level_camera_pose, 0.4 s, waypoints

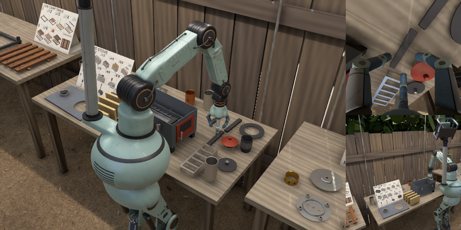R 240 1158 1507, 0 100 0, 79 0 -61, 59, tips 0 -38 146, 32 19 147, -33 19 147. Base. Camera 1902, 0 58 81, 100 0 0
R560789627500600500579500439059t500500500i500500500m500500500 B500500500

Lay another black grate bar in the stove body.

R560796627503600501577498437060
